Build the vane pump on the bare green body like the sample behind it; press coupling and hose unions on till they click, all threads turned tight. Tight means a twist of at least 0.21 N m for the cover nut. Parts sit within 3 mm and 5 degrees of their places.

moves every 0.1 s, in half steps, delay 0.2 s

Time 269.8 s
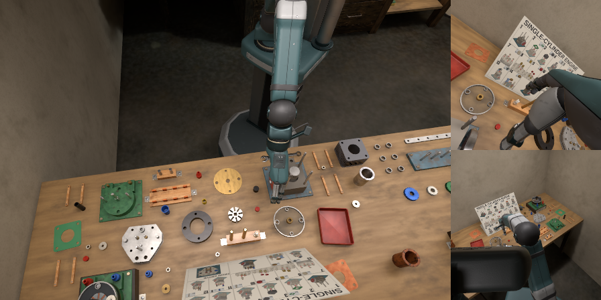C561 R538698333501600500491500400096t515488623i521606624m504606625e542597436

hold
Rm500498500
Ri498500500m500481499
Ri496500500m500456485
Ri495500500m501445462
Rm502459456
Ri498500500
Rm501496487
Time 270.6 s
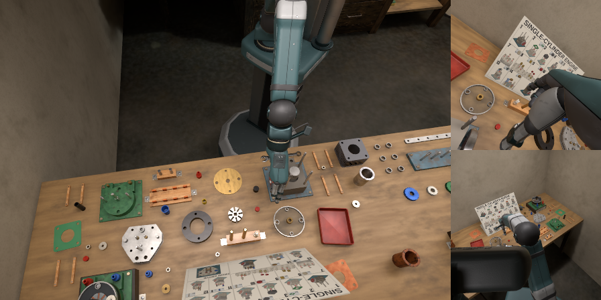C561 R538698333501600500491500400074t515488623i516605624m505548591e542597436

Rm501499493
Rt500501500i499499500m500500495
R519500502500496500500t500511501i499489501
R551500503500490500500t500514501
R581498505500484500500t500514499i500486496
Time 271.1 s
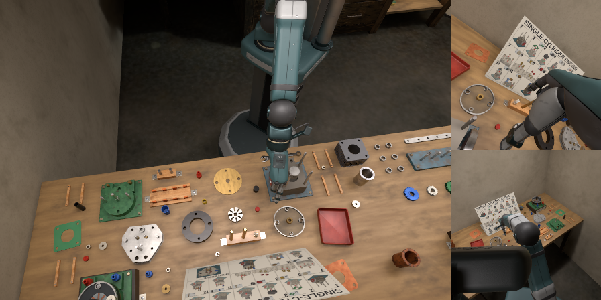C561 R539698333501600500492500400067t515491624i515601625m506544575e542597436

R600498507500482500500t500511493i500487489
R610498509500480500500t500513485i501487484
R612498508498478499500t501513491i501493497m500500499
R613498506498480499500t501519496i502484497m500500497
R615498507500480500500t500501495i500499496m501500500
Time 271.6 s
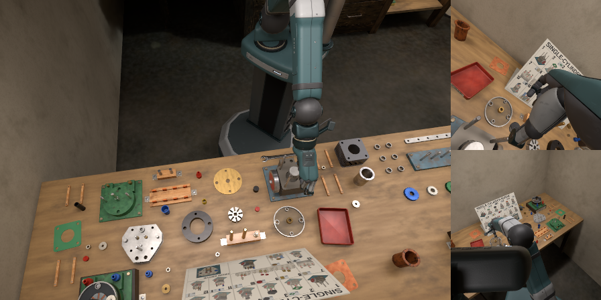C561 R564697335500600500509500400033t516514613i516580612m506544574e551596437

R614500509500480500500t500507495i501492495m500500499
R614500509500480500500t501516492i502485493m500500497
R602498508500482500500t500497501i500500497m500500501
R580498507500486500500t500489499i499511499
R550498505498492499500m500500502
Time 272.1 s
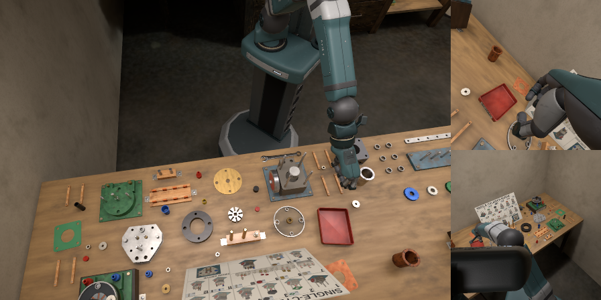C561 R590697337500600500526500403009t516530608i518564608m506544571e559598437

R523500503m500500501
hold
R502500501500500500500
hold
B500500497
B500500490
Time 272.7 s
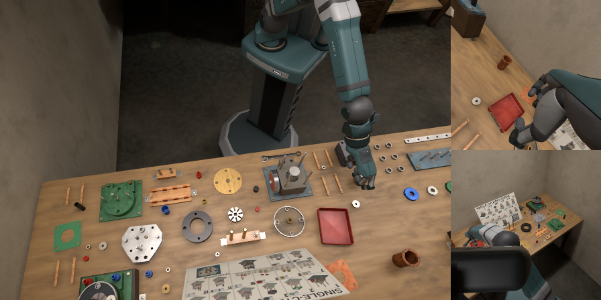C561 R599697337500600499531499405031t516515607i516579608m506543574e563599436

B500500479
R497498501 B500500468
R496498500 B500500458
B500500449
R498500499 B500500441
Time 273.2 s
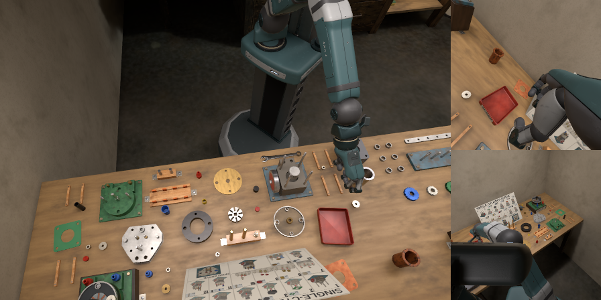C561 R588697335500600499524499403031t516515607i516579608m506544574e560599436

B500500434
B500500428
B500500424
B500500422
R497500501 B500500420
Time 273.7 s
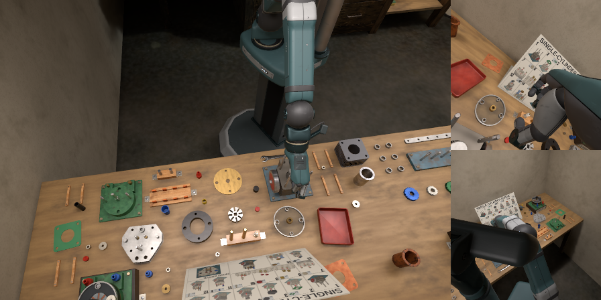C561 R547697332500600499500499400031t516515607i516579608m506544574e545599437

B500500419
B500500420
B500500423
B500500427
B500500432
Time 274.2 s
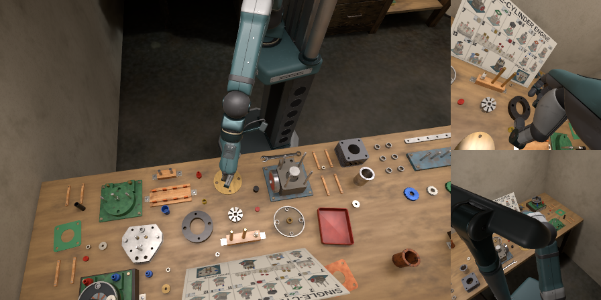C561 R498697342500600499471499404031t516515607i516579608m506544574e526599443

R500500500 B500500439
B500500447
R503498499 B500500456
B500500465
B500500475
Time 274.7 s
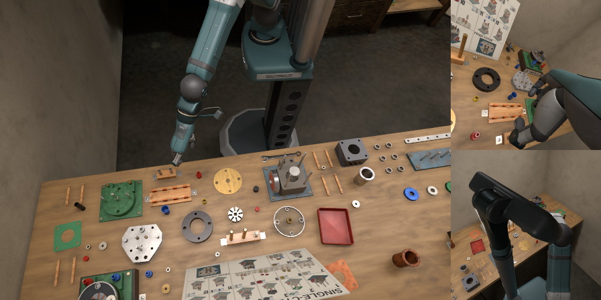C561 R463697359499600499450499413031t516515607i516579608m506544574e513599451

R500500500 B500500486
R503500499 B498500495
B489500500
B476500501
B462500501
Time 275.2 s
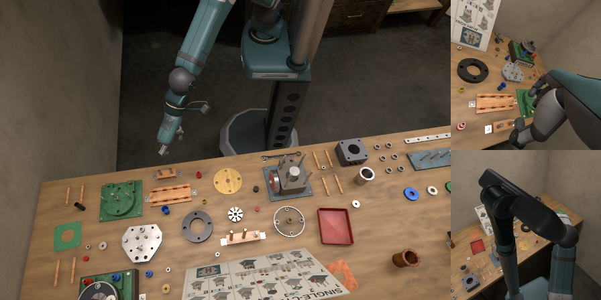C561 R456697365500600499445499417031t516515607i516579608m506544574e511599455

B450500501
B442500500
B439500500
B440500500
B443500500
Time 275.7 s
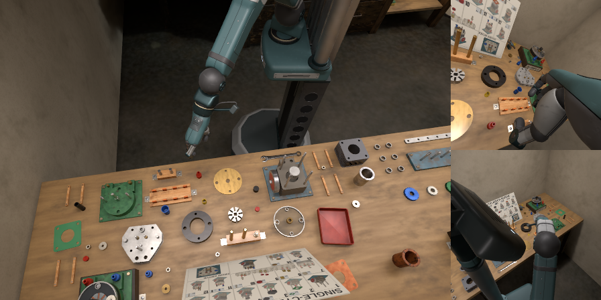C561 R483697364500600499445499417031t516515607i516579608m506544574e538599454

B450500500
B461500500
B474500500
B488500500
hold
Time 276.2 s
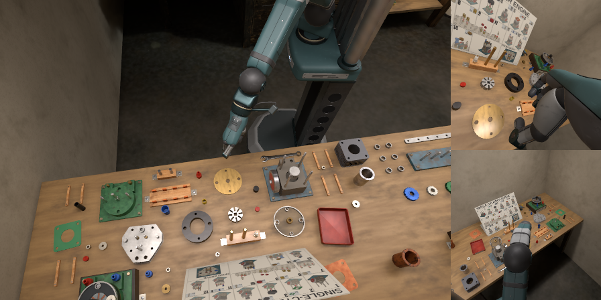C561 R506697364499600499445499417031t516515607i516579608m506544574e559599453

hold
hold
hold
hold
hold
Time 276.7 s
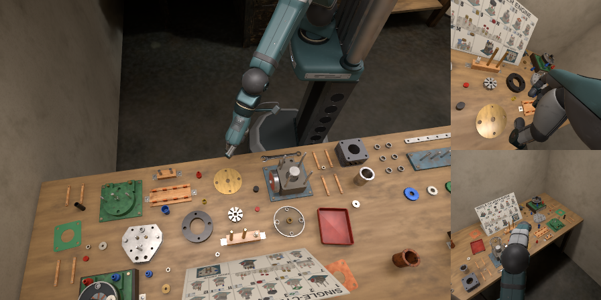C561 R508697364499600499445499417031t516515607i516579608m506544574e562599453

R497528501
R497560501
R496586500
R496596500
R497602501
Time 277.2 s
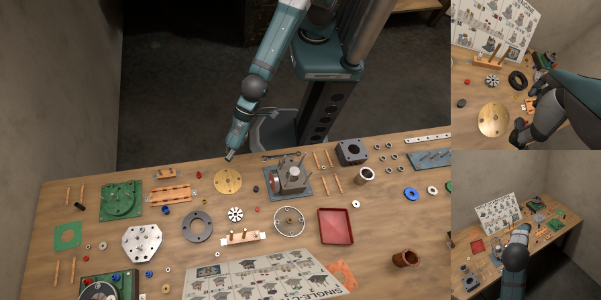C561 R507708364499600500445499417031t516515607i516579608m506544574e560604449

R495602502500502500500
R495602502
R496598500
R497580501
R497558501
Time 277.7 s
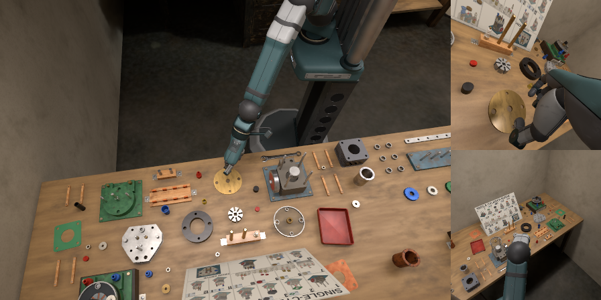C561 R506735364500600500444500417031t516515607i516579608m506544574e553618440

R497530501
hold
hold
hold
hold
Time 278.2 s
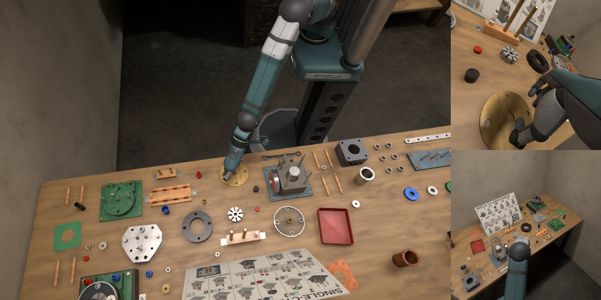C561 R505743364500600500444500417031t516515607i516579608m506544574e551624437

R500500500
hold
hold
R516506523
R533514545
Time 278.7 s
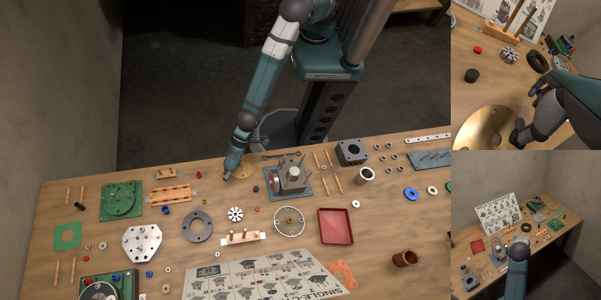C561 R505743364500600500444499417031t516515607i516579608m506544574e551624437

R547522562
R552526566
R543530556
R529530539500500500500
R515530520
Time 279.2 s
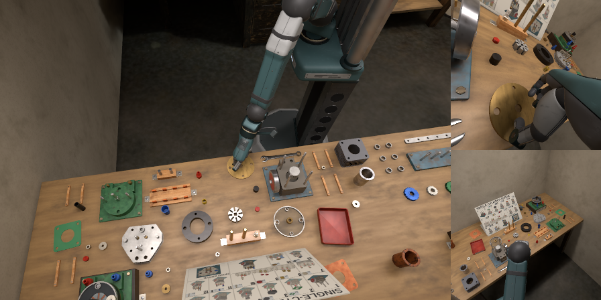C561 R515748377500600499444499417031t516515607i516579608m506544574e552619439

R506524507
R500514500
hold
hold
R500500500
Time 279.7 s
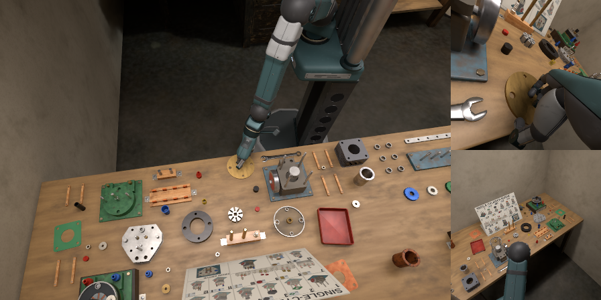C561 R518754381500600499444499417031t516515607i516579608m506544574e552621438

R501498498t500504499i500495499
Rt500505499
Rt500503500
Rt500501500i500499500
Rt500508498i501493498m500500499
Rt501516496i502486495m500500497
Rt501520494i503481492
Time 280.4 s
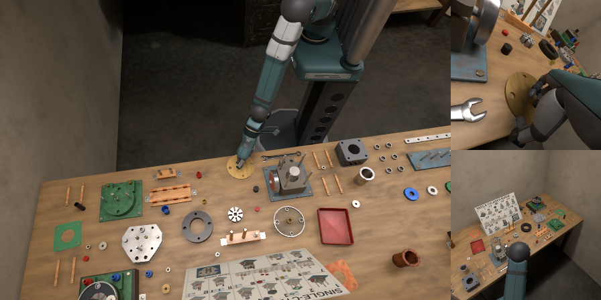C561 R518754381500600499444499417028t516517607i516575608m506544574e552621438

Rt502520494m500500497
Rm500500497
Rm500500497
Rm500500497
hold
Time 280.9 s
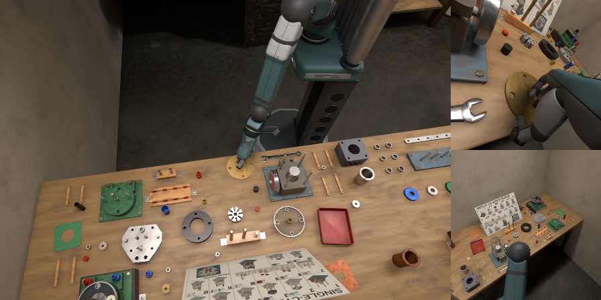C561 R518753381500600499444499417026t516519607i516576608m506544569e552621438

Rm500500497
hold
R500496500m500500497
R500490500
R498484499
R500482500m500501499
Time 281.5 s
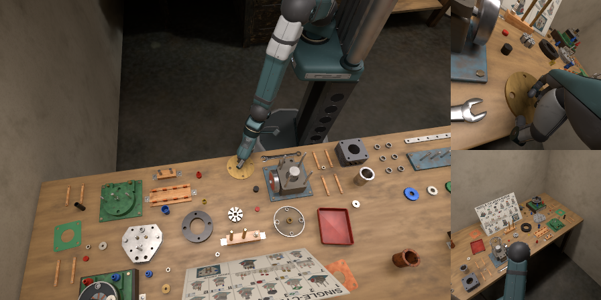C561 R518753381500600500444500417026t516519608i516576608m506544565e552621438

R499488502
R500490500
hold
hold
R502478501
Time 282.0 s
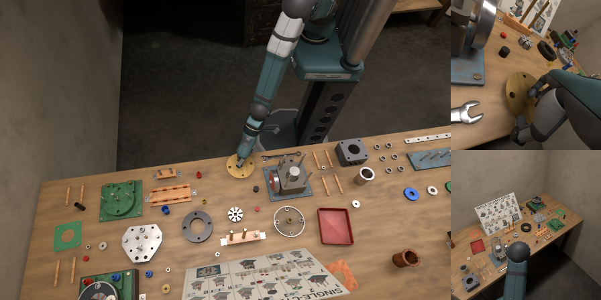C561 R518750381500600500444500417027t516519607i516576608m506545563e553619439

R504454500
R507436499499498502500
R510426498
R512422497500498500500
R513420495500498500500
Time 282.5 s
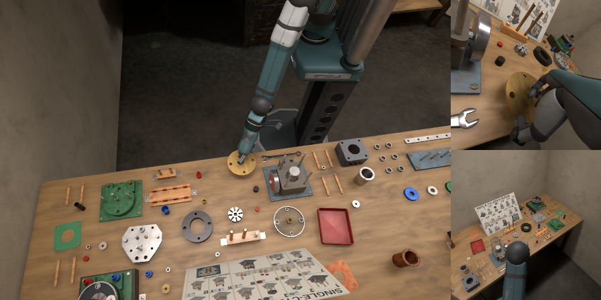C561 R519739380500600499445499416027t516519607i516576608m506545563e557610444

R514418498
R514418498499496502500
R515420496
R518422495500496500500
R528426491500494500500
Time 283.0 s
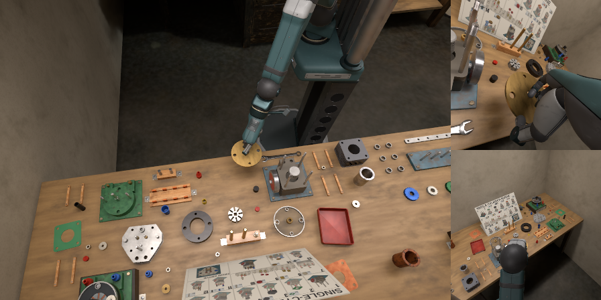C561 R522720380499600499447499415027t516519607i516576608m506545563e563600452

R543436486498492499500
R558456482498488499500
R569472478500486500500
R576488477500484500500
R578494477498484499500
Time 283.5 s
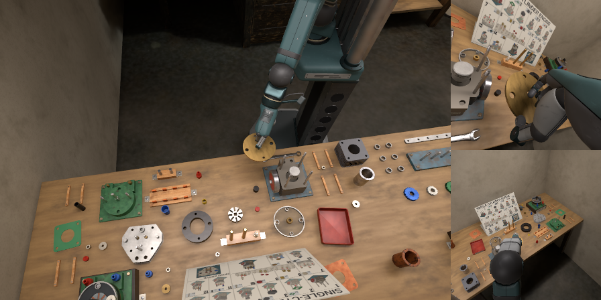C561 R533705376500600499454499411027t516519607i516576608m506545563e572591460

R580496478498484499500
R579494476498484499500
R579494476500482500500
R579492476500482500500
R580490478498484499500
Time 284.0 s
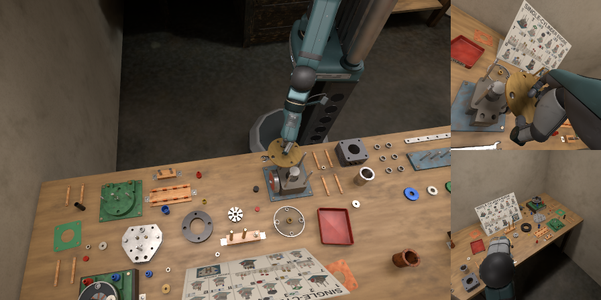C561 R553703370500600499468499405027t516519607i516576608m506545563e579590460

R577486479498484499500
R568478480498486499500
R556470483498490499500
R542470488498492499500
R531474494498494499500
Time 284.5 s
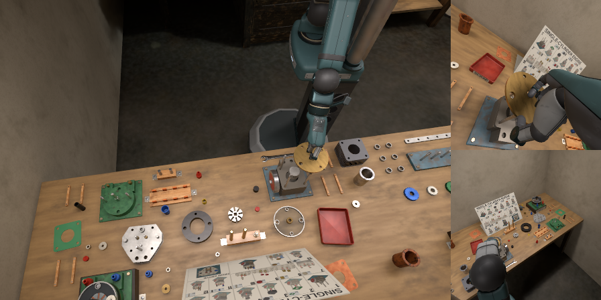C561 R572700364500600499482499402027t516519607i516576608m506545563e585589459

R517484497
hold
hold
hold
B502500500
B510500500
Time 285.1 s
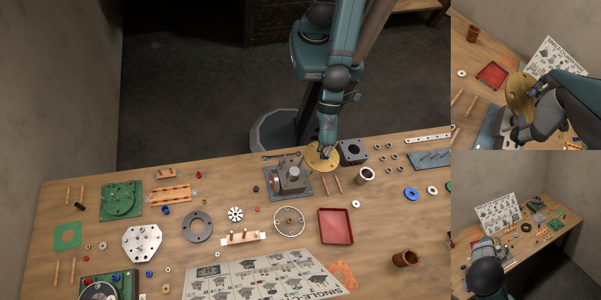C561 R578696363501600499485499401027t516519607i516576608m506545563e588588461

B520500500
B531500500
B540500499
B549500499
B556500499
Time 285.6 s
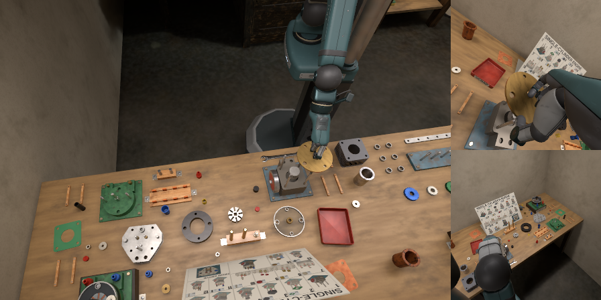C561 R570696363500600499485499401027t516519607i516576608m506545563e580588461

B562500499
B565500499
B567500499
B568500499
B568500499
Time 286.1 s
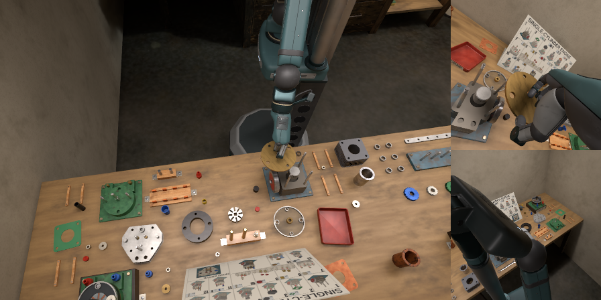C561 R539696364501600499485499401027t516519607i516576608m506545563e549588462

B565500499
B560500499
B553500499
B546500499
B538500499
